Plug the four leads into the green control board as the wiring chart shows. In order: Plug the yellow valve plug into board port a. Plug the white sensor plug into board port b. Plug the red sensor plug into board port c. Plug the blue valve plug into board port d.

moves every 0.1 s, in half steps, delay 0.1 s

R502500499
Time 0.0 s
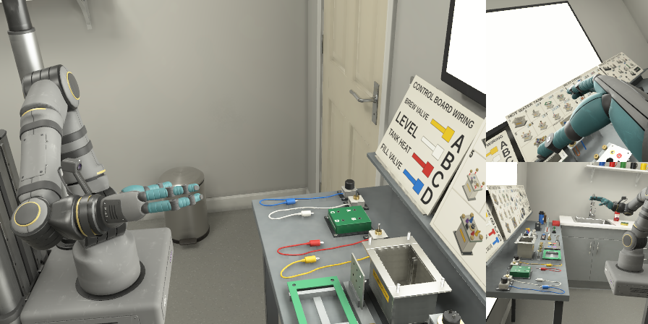C526 R472592415583506556554469422081t513490603i518589604m503590605e406571480

B499505500
B498518500
B496534500
B495543500
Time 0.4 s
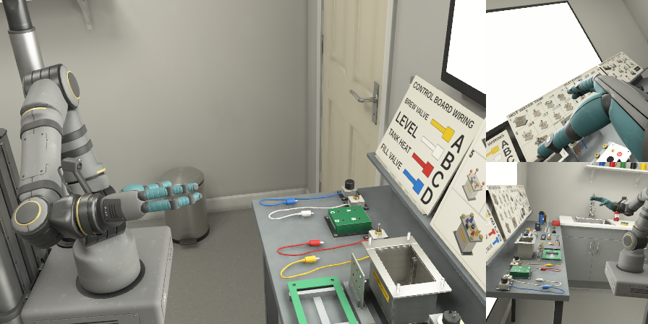C526 R472592418583505556554469422081t513490603i518589604m503590605e406571482

B496540500
B497526500
hold
hold
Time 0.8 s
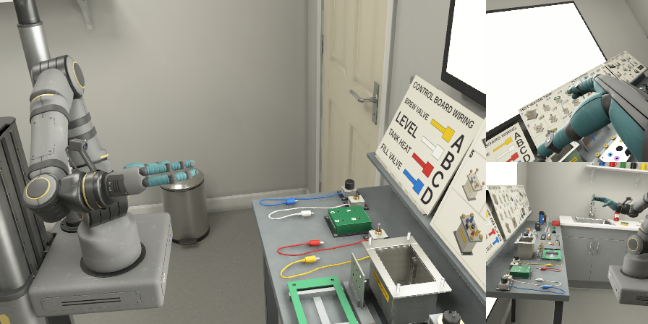C526 R469591434583506555554468422081t513490603i518589604m503590605e403571497

hold
hold
hold
hold
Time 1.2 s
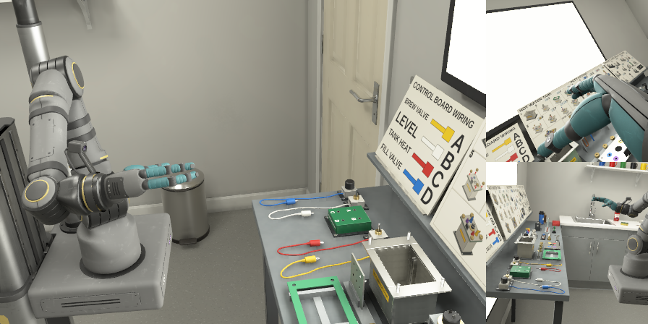C526 R469592433583506556554469422081t513490603i518589604m503590605e403571497

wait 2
Ri499500500m500494500
Ri497500500m500472495
Ri496500500m501453477
Ri496500500m502457464
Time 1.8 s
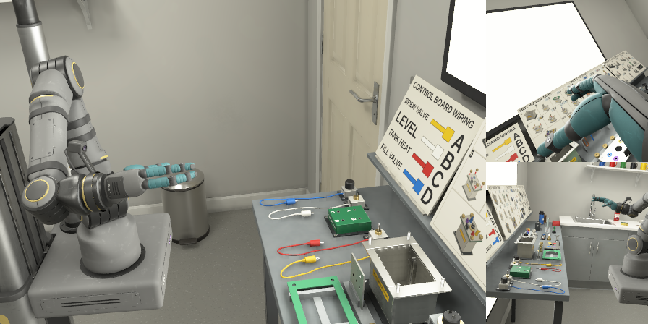C526 R469592432583506556554469422081t513490603i517589604m503579605e403571497

Rm503477467
Rm501493481
Rm500498493
Rm500499495
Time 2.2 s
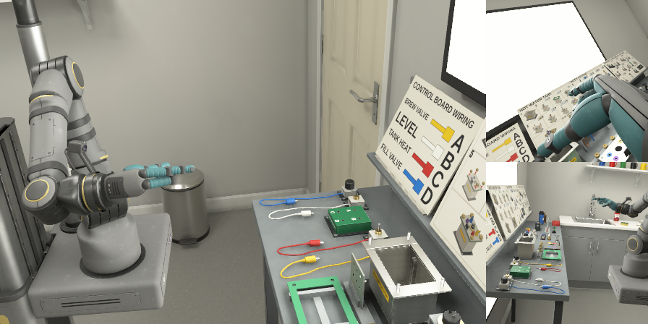C526 R469592432583506556554469422060t513489603i513588604m505537567e403571497

hold
Rm500500498e507498501
Re516498501
Rt500501501i500498501
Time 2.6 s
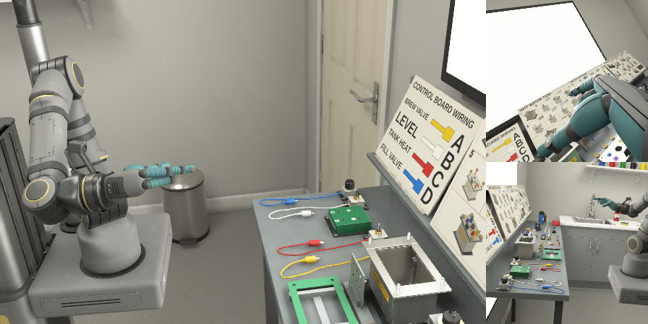C526 R469592432583506556554469422060t513489603i513588604m505536563e403571497

R509506505501500502500t500507501i500493501e516498506
R517512512500500504500t500512501i500488501
R530526526498504519500t500512501i500488500
R545540539497508535500i500489500
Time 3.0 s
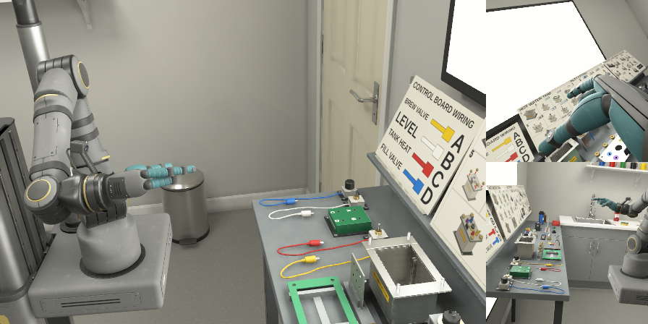C526 R470592433583506555554469422051t513494604i513580606m505536563e406571498

R553554552493512554500t500506499i500489500e486528582
R560562556490516567500t500504498i500488500e507536599
R560568556488518577500t500508499i500490500e521542601
R561572555487522579500t500510500e526546592
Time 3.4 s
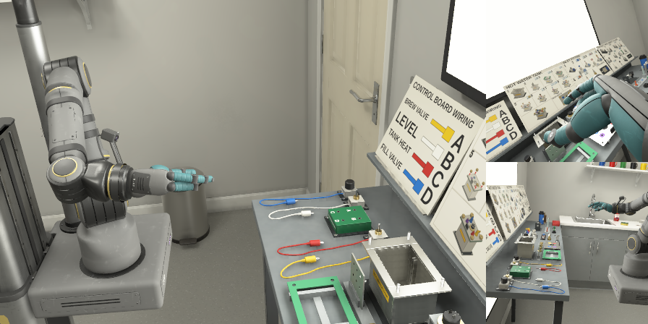C526 R478601441581530550557482420033t513505605i513565606m505536563e404575510

R562578557485524580500t500511500e525546581
R566584560481524577500t500502500i500496499e532548573
R569592562481526568500t501513497i502484495m500500498e541550567
R573602565482528555500t500502500i499500500m500501500e548554564
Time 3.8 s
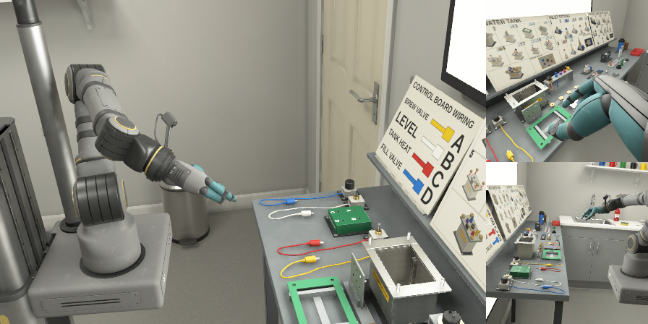C526 R488616451563569536549500413019t513516605i513559605m505536563e409583525

R574608567485528538500t500504500i500499500e543556559
R572614568489528523500t499499501i499508502m500500501e539560555
R568616565494526505500e530562550
R567616561497524493500e526564545
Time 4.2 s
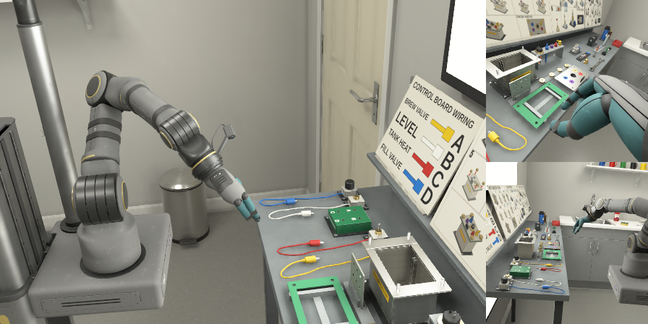C526 R501635462545587519533503406013t513520604i513555605m505537562e417593536

R566616560499522485500
R565616558503520483500
R561608549504516485500
R556596540
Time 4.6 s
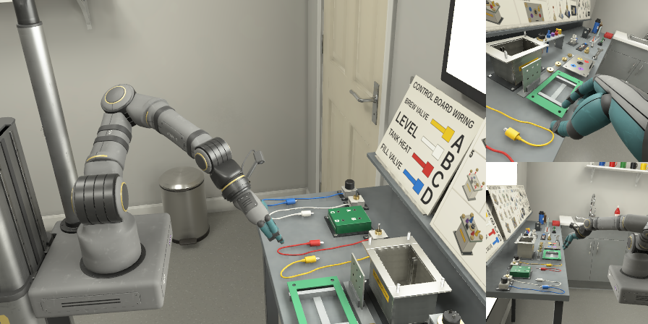C526 R513655472553584510519500402015t513520604i513558605m505537563e422604543

R543574526502504495500
R532550516
R516526506
R507510501
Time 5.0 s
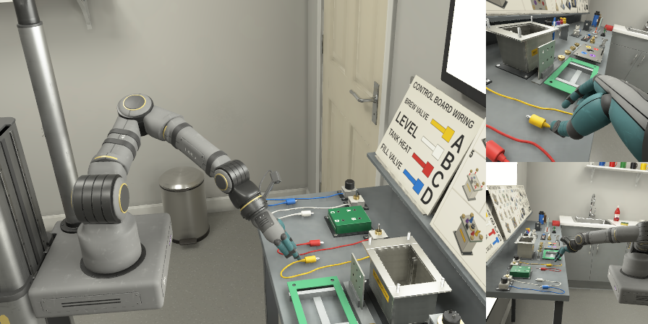C526 R521670478557582508515500401015t513520604i513558605m505537563e429610545

hold
R502500499
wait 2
R504502500
R507506501
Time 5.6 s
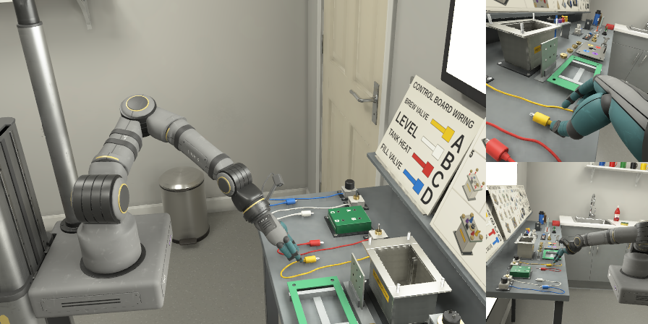C526 R522671478557582509515500401015t513520604i513558605m505537563e430610545

R513512505
R519518507
R523524507e523500493
R523528507e525498493
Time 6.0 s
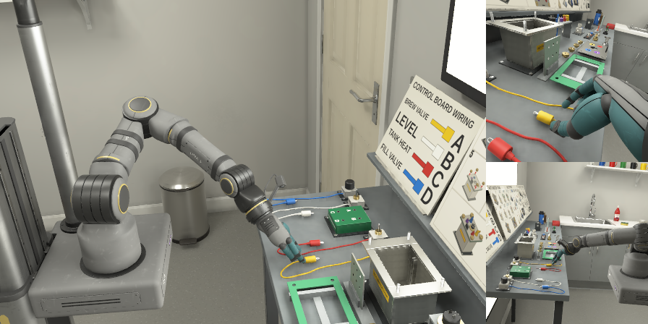C526 R524673479557582509515500401015t513520604i513558605m505537563e431612545

R520524504e523496492
R514518502500498500500e514506498
R509510500e507508501
Re504504500
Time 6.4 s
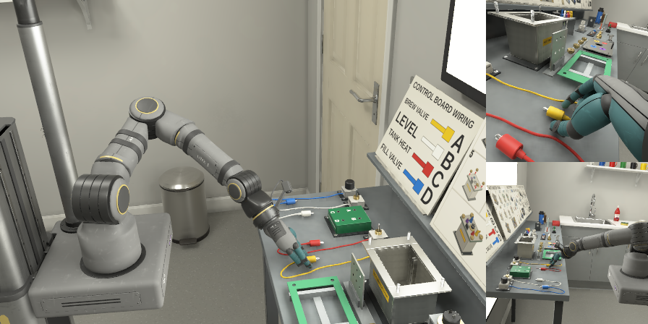C526 R527677480557582509515500401015t513520604i513559605m505537563e435612544

hold
hold
R504502498t499501500i500499500
R504500498t499505500i500496500
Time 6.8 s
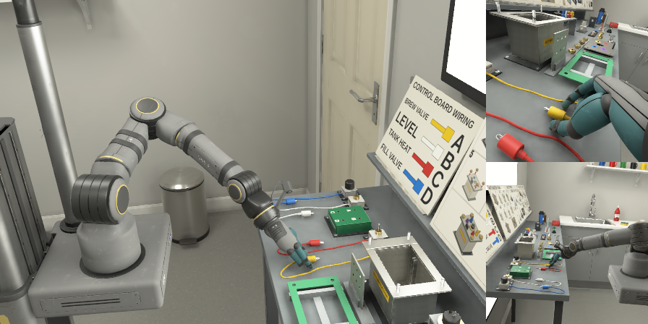C526 R527677480557582509516500401015t514520604i513558605m505537563e435612544

hold
R502498499t499505500i500495500
R501488502t499504500i500495500
R503476505498500501500t499504500i500495500
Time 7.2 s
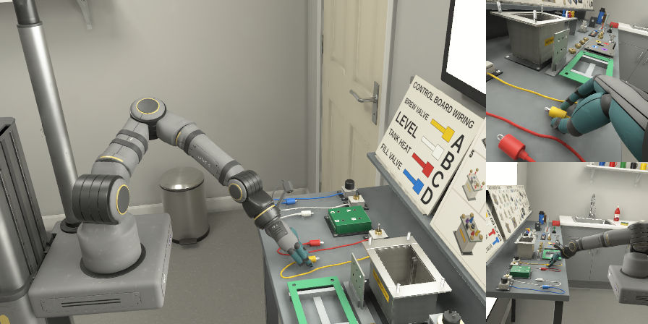C526 R528677480557582509516500401008t513525605i513554605m505536563e435612544

R511458519490490502500t499504500i500495500
R519448535478478506500t500504500i501495500e473500508
R527446547463464511500t500505500i501495500e470498507
R530454554451454512500t500505500i500495500
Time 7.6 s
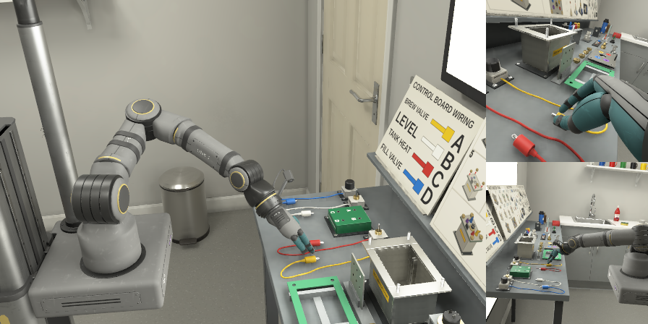C526 R530670484554584507523493403000t513529605i514548606m505536563e432613545

R530464554442446514500t500505500i500495500
R529472553441444515500t500505500
R528478551441442515500t500504499i501495498
R529482548441444515500t501509497i502491497m500500498
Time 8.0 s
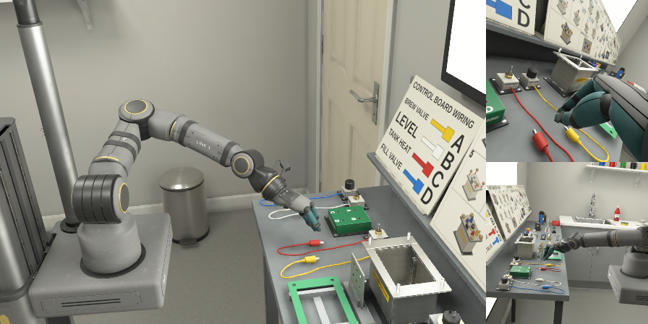C526 R535664493546588493553466423000t513534605i514543606m505536563e428613546

R527484547441444515500t501505499i501496499m500500497
R527486547442444514500t500504499i500498500
R527488547442442514500t500505498m500500499
R528490544442442514500t500505498
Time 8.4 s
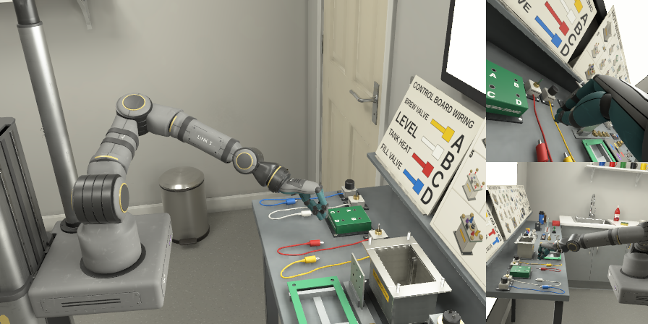C526 R539661501543587476578451461000t512533605i514542605m505537560e427609545

R528492544441444515500
R528492544441444517500i501497499
R529496544441444517500m500500499
R529496542443444516500
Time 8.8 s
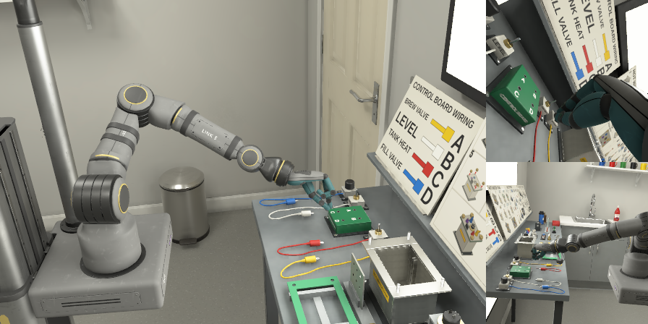C526 R544659509546580461588454508000t512534605i515542605m505537560e429602541

R530500541442444514500t501504499i500499500
R531500543442444514500t501503499m500500501
R535504541443444516500t500505498i500498499m500500501
R539508541443444516500t500505498m500500499
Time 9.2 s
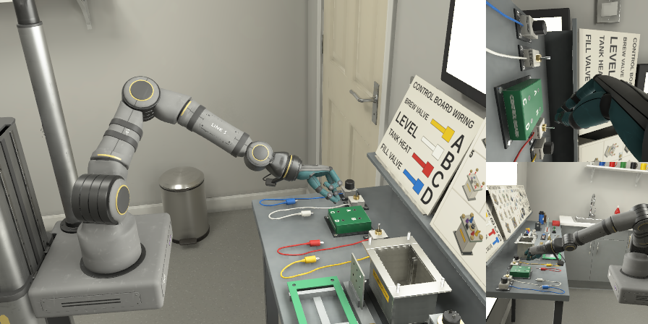C526 R550659517554568451581473551000t512534605i515543605m505536559e434596535

R547516533451450514500
R550522527460460510500t500503499i500499500
R546524514477476507500t501503499i500501500m500500501
R534524502488488503500t501504499i501500500
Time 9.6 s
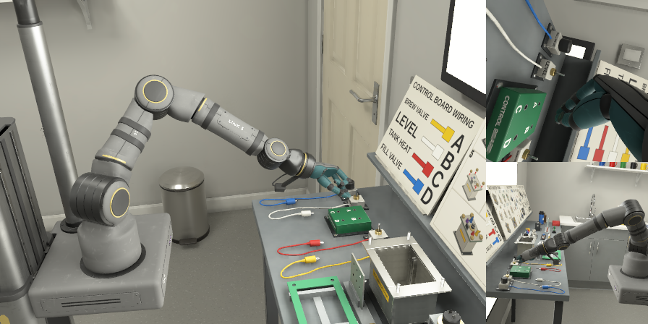C526 R558661523563558449564497577000t512533605i515542605m505537558e444594529

R520516495t501505498i501498499m500500501
Rm500500499
Rt501504499i500499500
Ri500500499
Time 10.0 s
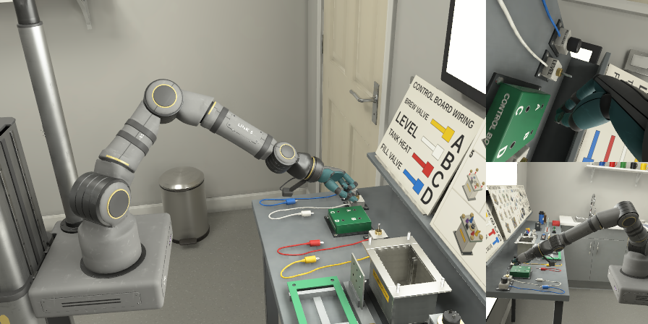C526 R562664522564557449562500579000t512533604i516541605m505537559e449596527

Rm500500501
Rt500505498i500498499m500501500
Rt500503499i500501500m500501500
Rm500500501
R500498496i500501500
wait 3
